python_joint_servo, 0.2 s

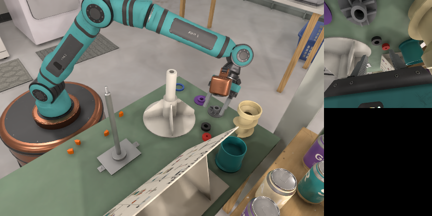R joints -21 36 72 -33 91 121, 910 198 88, -5 -61 -79, 100 -9 0, 63. Base. Camera 1092 -475 724, -39 61 -69, 84 55 2
arm.servo_j([-0.369, 0.622, 1.260, -0.580, 1.580, 2.117])
arm.gripper.move(0.063)
base.move(0.000, 0.000, 0.000)

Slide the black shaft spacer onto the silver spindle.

arm.servo_j([-0.376, 0.673, 1.210, -0.570, 1.634, 2.178])
